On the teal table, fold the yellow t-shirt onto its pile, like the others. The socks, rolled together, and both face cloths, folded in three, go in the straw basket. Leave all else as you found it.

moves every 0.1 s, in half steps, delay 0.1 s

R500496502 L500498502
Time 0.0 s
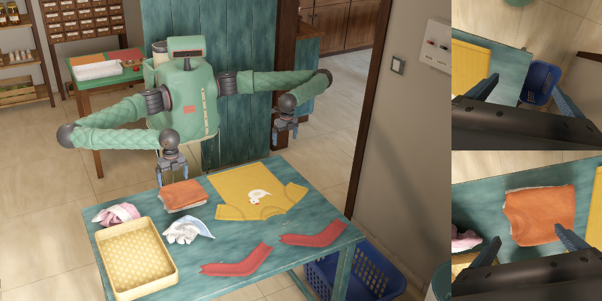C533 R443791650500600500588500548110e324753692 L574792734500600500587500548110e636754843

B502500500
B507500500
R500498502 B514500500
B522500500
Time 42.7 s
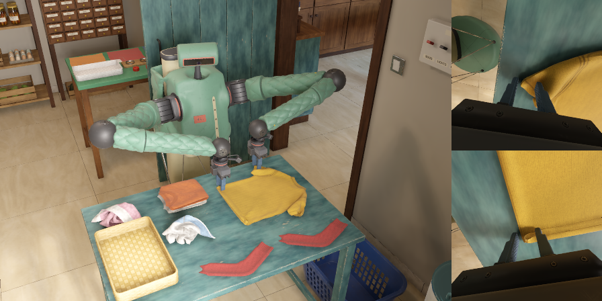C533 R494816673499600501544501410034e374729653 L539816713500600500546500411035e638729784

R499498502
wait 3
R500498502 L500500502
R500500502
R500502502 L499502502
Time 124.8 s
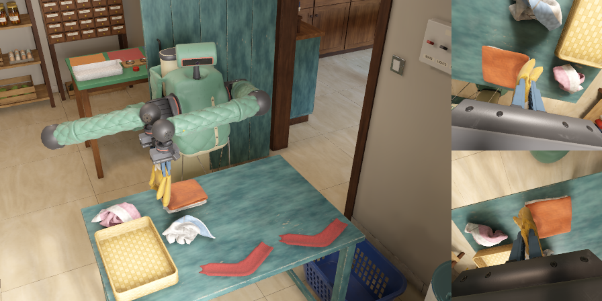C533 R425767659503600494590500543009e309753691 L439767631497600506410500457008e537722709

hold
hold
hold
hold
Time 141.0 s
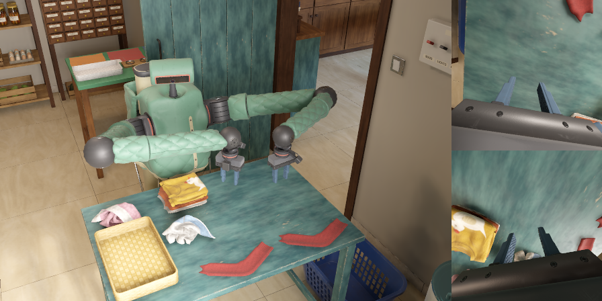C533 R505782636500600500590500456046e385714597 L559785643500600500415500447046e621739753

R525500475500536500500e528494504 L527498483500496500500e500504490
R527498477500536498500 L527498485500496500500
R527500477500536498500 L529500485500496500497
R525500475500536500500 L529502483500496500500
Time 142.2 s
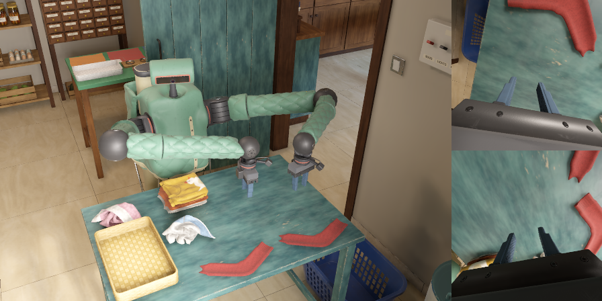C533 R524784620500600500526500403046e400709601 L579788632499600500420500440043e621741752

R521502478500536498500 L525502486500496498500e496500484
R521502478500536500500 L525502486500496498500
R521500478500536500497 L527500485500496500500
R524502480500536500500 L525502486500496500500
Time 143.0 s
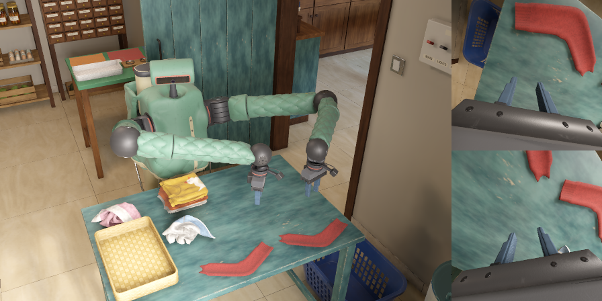C533 R533786611499600500477500403043e408707603 L591790626500600500423500436040e620742749

R520502481500536498500 L523504486500496498500
R520504481500536500500 L523504484
R520508481500536500500 L523504484500496500500
R520508481500536498500 L523506486500496500500
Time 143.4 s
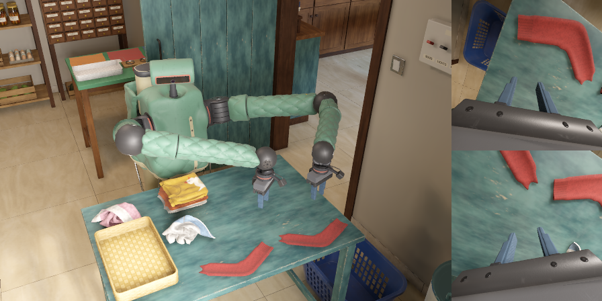C533 R538787607500600501452500412043e413706604 L596791623500600500424500435040e620743747

R520508481500536498500 L523506486498496500500
R520512481500538498500 L523506486498496500500
R518514481500536498500 L523508486498496500500e495504481
R518516481500536498500 L523512486e495504481
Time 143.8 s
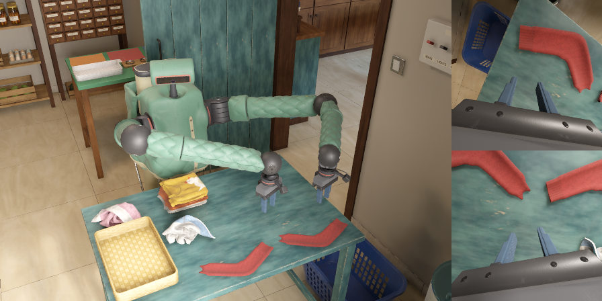C533 R543790603501600500430501428043e417707605 L602794620499600500427499432040e620744745

R518516481499536496500 L523512484498496500500e496514476
R519518483499536496500 L521514485498496500500e497518480
R518518481500536498500 L521516487498496500500
R519520483500536498500 L521518487499496502500
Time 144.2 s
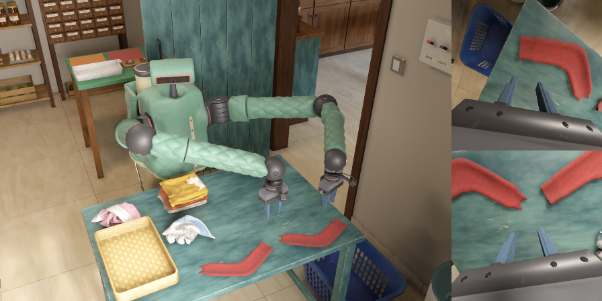C533 R547794599503600500414502449043e422707606 L607797616499600499428498430040e620745744

R517520484501536496500 L521520485497498503500
R517522484501536496500e533520502 L521520485496498501500
R516522482501536496500e536518504 L519518487496496501500
R517522484501536496500 L519518487497496503500
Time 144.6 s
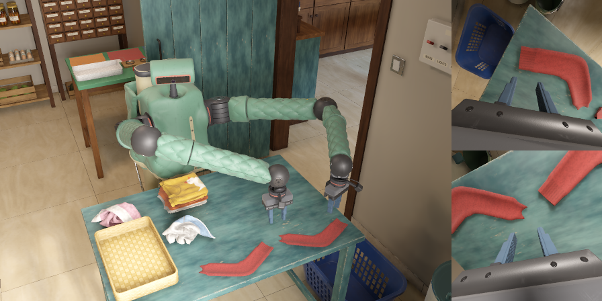C533 R552800595504600500404504473043e426709607 L612802613497600497430496429040e620748742

R517522484501536496500 L519518487
R517524484501534498500 L516518488499498502500
R515522484501534496500 L514514490498496500500
R511520487501530496500 L511512493498496500500
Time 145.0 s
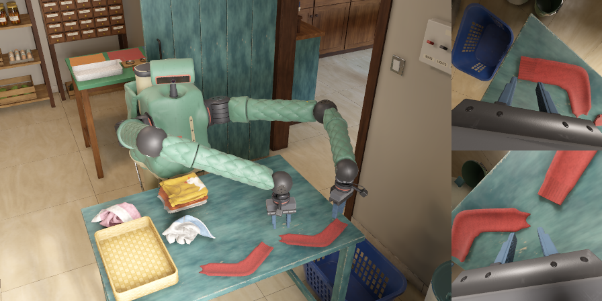C533 R556806591507600499400507502043e431711608 L617807610495600495432493427040e619751740

R510514489501524498500 L509506494498498500500
R506510492500518498500 L505504497
R505506495500512498500 L503502497498500500500
hold
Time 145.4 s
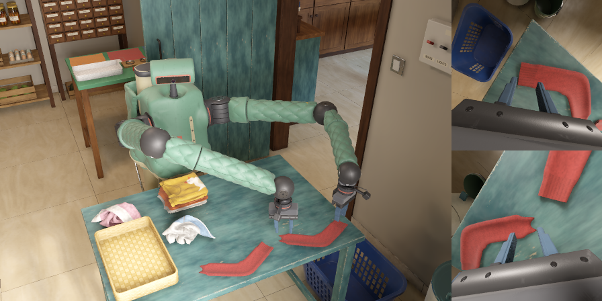C533 R558809589508600498402509515043e434712608 L618809609494600494432492427040e619752740

R498498500
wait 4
R496496501 L496496499
R494496499
L494496499
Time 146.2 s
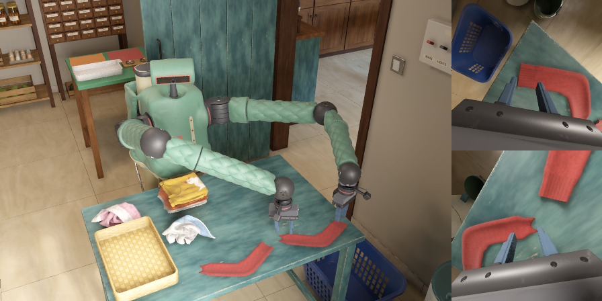C533 R558809589509600499402509516043e434712608 L618809609494600494433491427040e619753740

hold
hold
L498496500
R498498500 L498498500
R498502500 L498500500
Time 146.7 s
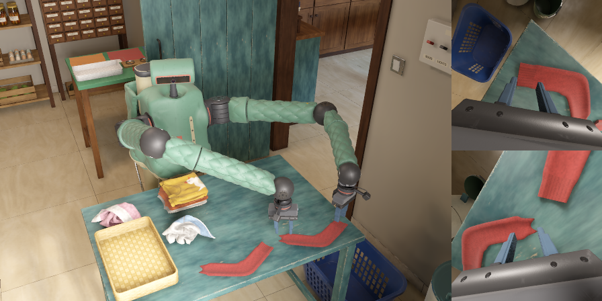C533 R558809588509600499402509516043e433712608 L618809608494600494433491427040e619753739

R498506500 L498504500
R500510500 L500508500
R500512500 L500512500
R500512500 L500514500e495512481
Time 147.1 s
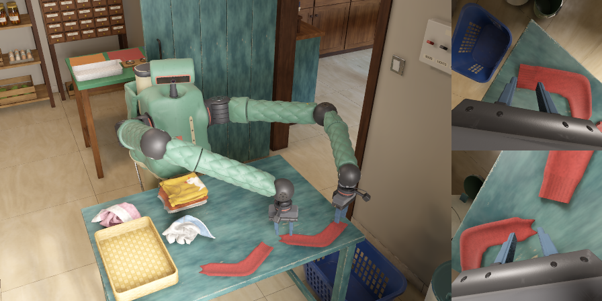C533 R558811588509600499402509516043e434713608 L618811608494600494433491427040e619753739

R500512500 L500512500e495510481
R500512500 L500510500e495512481
R500512500 L498510500e495512481
R500510502 L498508500
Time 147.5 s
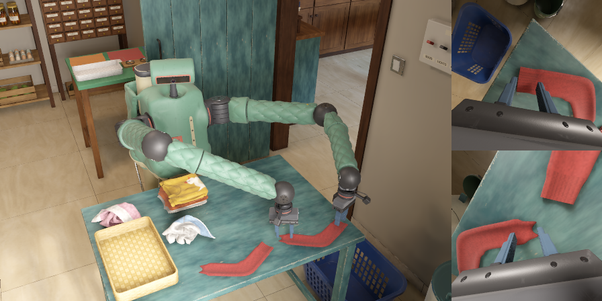C533 R559814588509600499402509516043e435714608 L619814608494600494433491427040e619754739

R500504502 L498504500
R498500500
hold
hold
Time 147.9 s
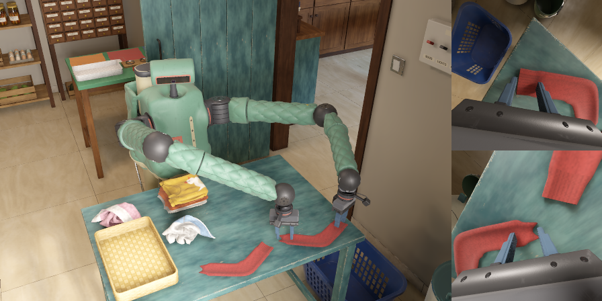C533 R559816588509600499402509516043e436716607 L619816608494600494433491427040e619755739

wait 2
R498500500 L498500500
R499504502 L498502500
R499504502 L498502500
R498502500 L496502501500500500497
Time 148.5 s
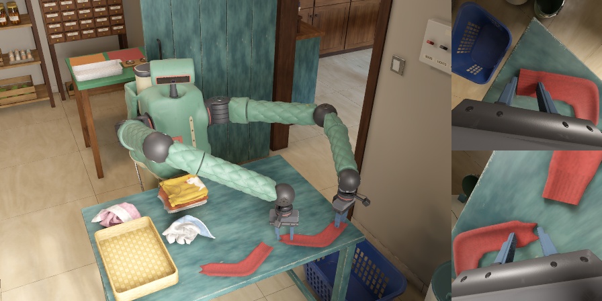C533 R559817588509600499402509516043e436716607 L619817608494600494433491427040e619755739

R498502500500500500497 L496502501
R498504500 L496502501
L498504499
R498502500500500500497 L496504499500500500496
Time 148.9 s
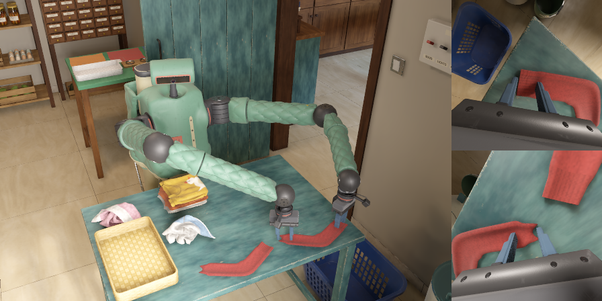C533 R559817588508600499402508516040e436716607 L619817608494600494432492427037e619755739

R500502500
R504504499500500498495 L493504498500500500497
R506502499 L493502496
R504502499500500498495 L492502494499500502494
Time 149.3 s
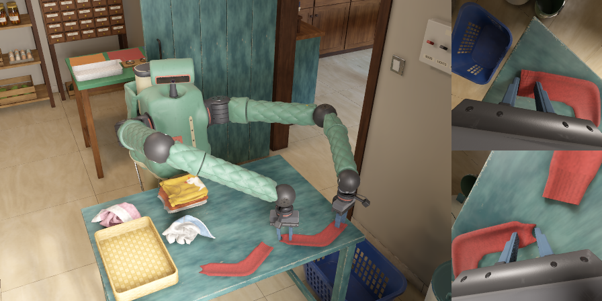C533 R559817588508600499402508516034e437717607 L619817608495600494432492427032e619755738

R504502501 L492502494
R504502501500500498495 L493502496498500500497
R506502501 L493502496498500500500
R504502499500500498496 L493502496498500500494
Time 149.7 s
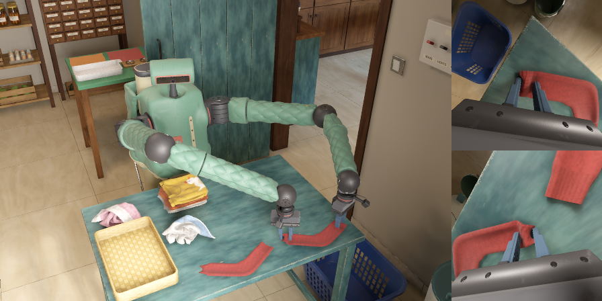C533 R560817588507600499402508516025e438717608 L618817607495600494433492427025e619756737

R504500499 L490500494
R504500499500502498495 L491500496498500500497
R504502499 L493502496
R502500500500500498497 L493502498500500500496
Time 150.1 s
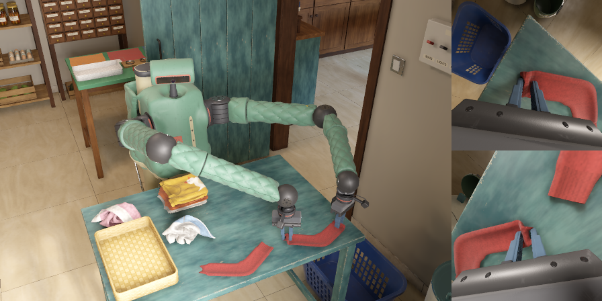C533 R561817588508600499402508516018e439718608 L617817606495600494433492427017e619756737

R504500499
R502502500500500498495 L495500497500500500497
R502502500 L495502497
R500502500500500500497 L496502499500500500497
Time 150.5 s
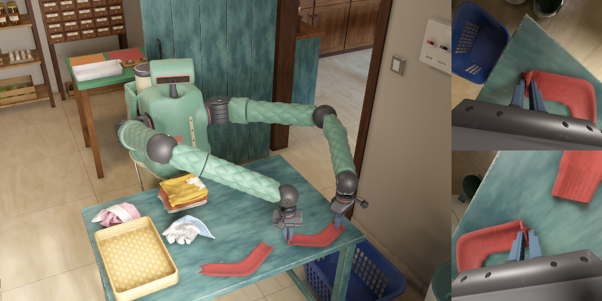C533 R563817588509600498402509516009e439718608 L617817605495600494432492427010e619756736

R502502500 L496502499
R502502501 L496502499500500500497
R502502501 L496502499
L496502499
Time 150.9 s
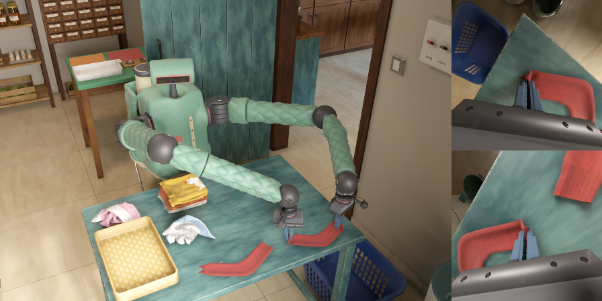C533 R563817587509600498402509516004e440719608 L616817605494600494432492427003e618756736

hold
R498504500
hold
R499502502 L499504502
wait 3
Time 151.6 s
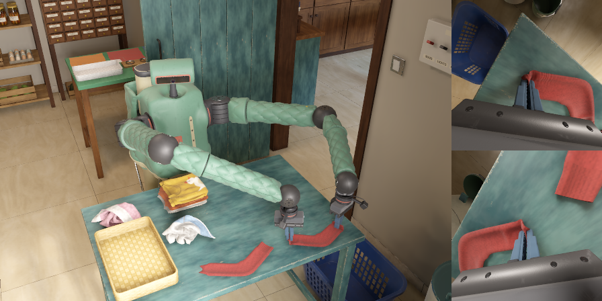C533 R564817587508600498402509516004e441719608 L616817605494600493432491427003e618756735

R498504500
L499502502
hold
R496502501
L498504500
hold
hold
R499504502 L499502502
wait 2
R496502501
L496504501
hold
L499502502
R498504500
L499504502
hold
R496502501
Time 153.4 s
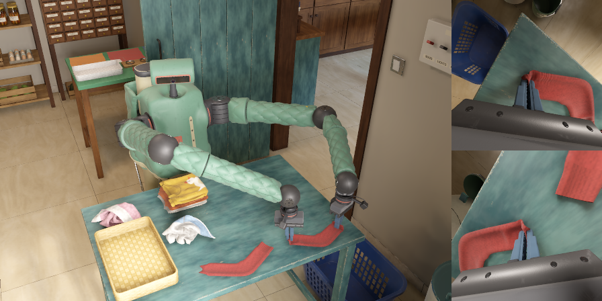C533 R564817587509600498402509516004e441719608 L616817605494600493432491427003e618756735

hold
hold
R496504501 L499502502
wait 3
R496502501 L499504502
hold
hold
R499504502
L499502502
hold
R496502501
L498504500
R496504501
hold
L499502502
hold
L499504502
hold
R496502501
hold
L499502502
hold
R496504501
hold
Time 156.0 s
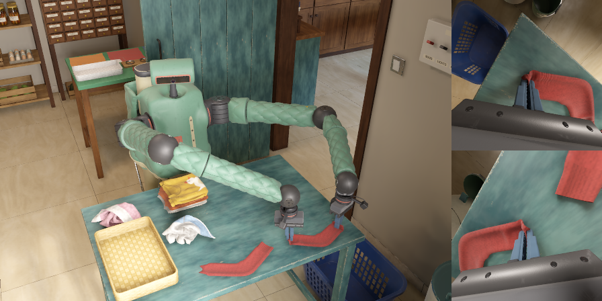C533 R564817587509600499402509516004e440719608 L616817605494600493432491427003e618756735

hold
R496502501 L499504502
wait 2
R498498500 L498498500
R498490500 L498492500502500500500
R496482501500500502500 L498482500
R496474499500500502500 L498474500503500497500
R496466499501500504500 L496466499503500497500
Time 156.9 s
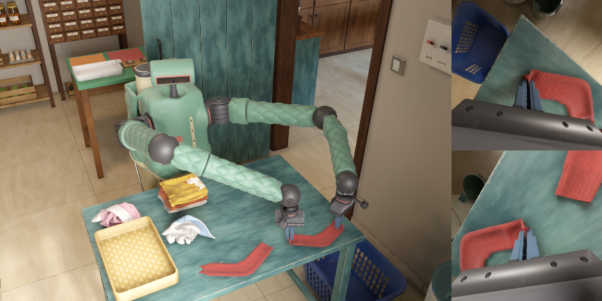C533 R564815587508600499402508516004e440718609 L616815604495600495432493427003e618755735

R495462497 L495462497503500497500
R495462497501500504500 L495460497503500497500
R493460496501500504500 L493458496503500497500
R490458494501500504500 L490458494503498497500e486484468
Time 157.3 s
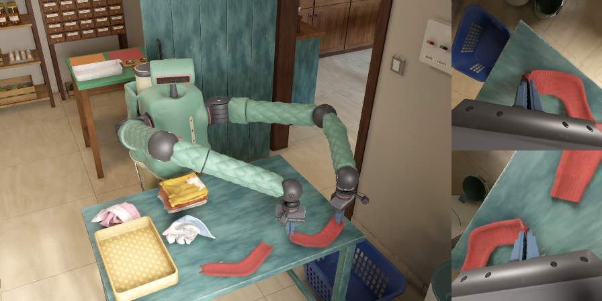C533 R564808586505600500401505516004e440716609 L616809604496600497432495427003e617753733

R483456488501500504500 L485456491503498497500e484480469
R473454484501500504500 L474452486503500495500
R462456478501498504500 L461456483503500495500
R457460476499498504500 L454460478
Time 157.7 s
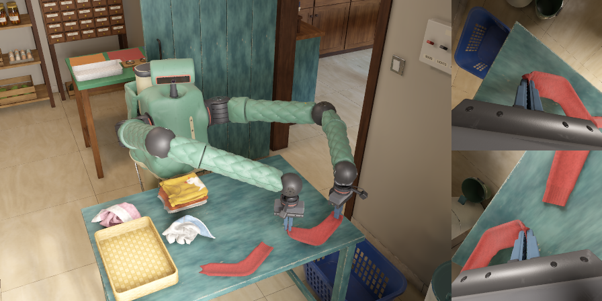C533 R560800583502600500401502516004e438712610 L612800601499600499433499426003e615747730

R452468473 L453466477501498498500
R453480477500498502500 L453478475
R451488475 L451486477500498500500e479498456
R454492478500498500500 L452492479500498500500e480498460
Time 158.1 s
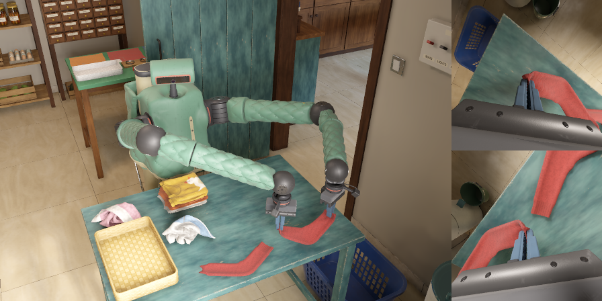C533 R549795577500600500401500515004e428709608 L601794595500600500434500425003e611744722

R453492477 L452492479500498500500
R451494477500498500500 L452492479
R449496476 L449494477500498500500
R449496476500498500500 L447496478
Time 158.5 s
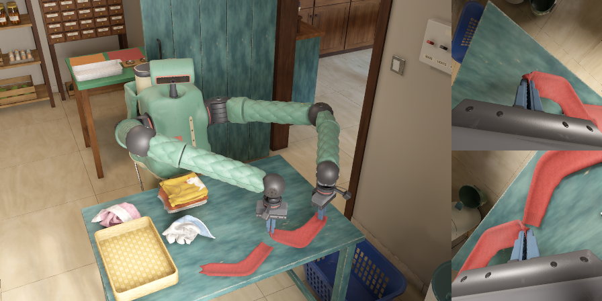C533 R541794573500600500401500514004e422708606 L593793591500600500434500425003e609743718

R448496474e477510489 L446496480500498500500e475502459
R449496476500498500500 L446496480
R449492476500498500500 L448494480500498500500
R446494474 L443494479500498500500
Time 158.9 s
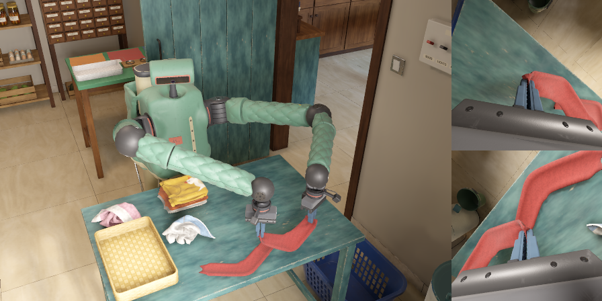C533 R531793567500600500401500512004e413707604 L582793587500600500435500424003e606742712

R446496472500498500500 L445496478
R448498474 L445498478500498500500e471502456
R446498474500498500500 L445496478
R447498476 L445494478500498500500
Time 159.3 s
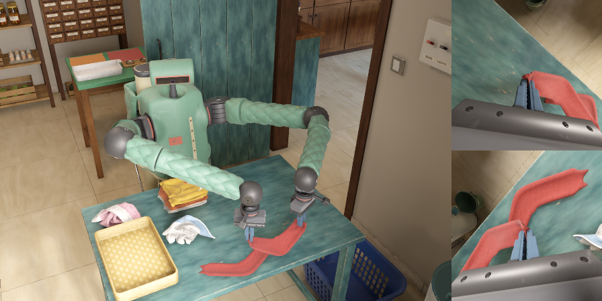C533 R520793561500600500401500511004e403707602 L571793582500600500437500423003e602741706

R449496476500498500500 L446496480500498500500
R449496476 L448498480500498498500
R449498476500498500500 L447498478500498498500e466506455
R451498475 L450498479500498500500e467504457
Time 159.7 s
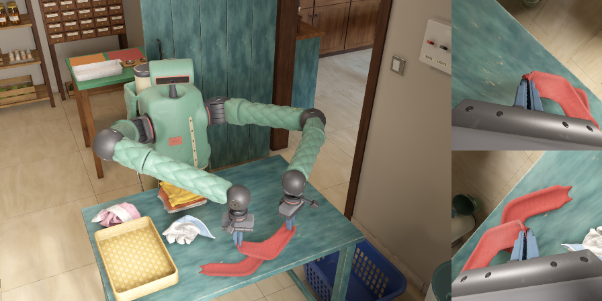C533 R510793556500600500401500510004e394708601 L560793577500600500437501422003e597741700

R451498475498498500500 L448498480e464504455
R451500477498498500500e476530485 L450500479500498500500
R454500478500496502500e472544480 L452500481500496500500
R455500478e477542481 L456500482
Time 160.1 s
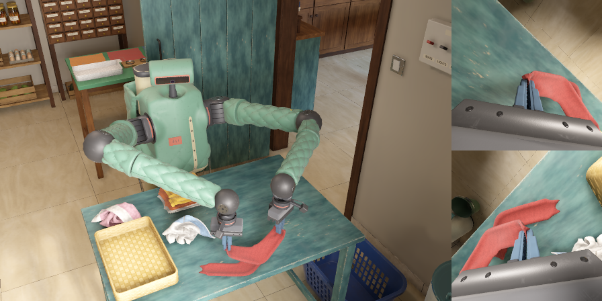C533 R500794550500600500400500508004e386709599 L550793572500600500439501421003e591739693

R463502482 L461502485
R468500485 L466502488498498500500
R472498488500498500500 L470500489
R477498491 L475498492
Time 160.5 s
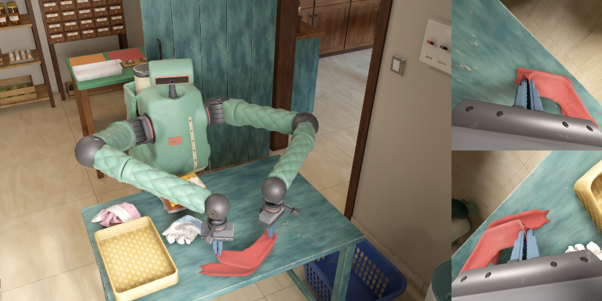C533 R491795546500600500400500507004e377713598 L541794568500600500440500420003e586740687

R482500492 L480500493
R484498494 L484500496
R489498497 L489498498
hold
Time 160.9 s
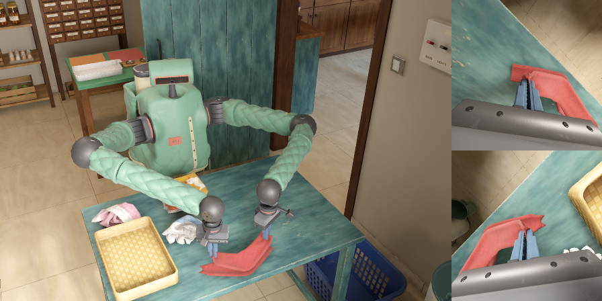C533 R488795544500600501400500506004e375714597 L537795566500600500440500420003e584741685

R499496502 L499496502
hold
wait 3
R503496503 L503498503
R503496505
